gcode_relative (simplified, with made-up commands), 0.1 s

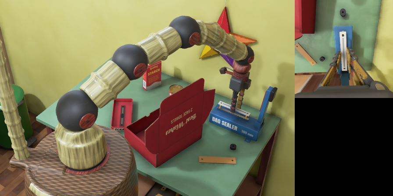R 643 -475 116, 0 1 -100, 94 -34 -1, 19. Base. Camera -898 -463 1425, 74 19 -64, 24 -97 -1

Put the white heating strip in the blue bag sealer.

G91 G1 X0.3 Y0.9 Z0.2 A0.0 B0.0 C0.0 S9.4
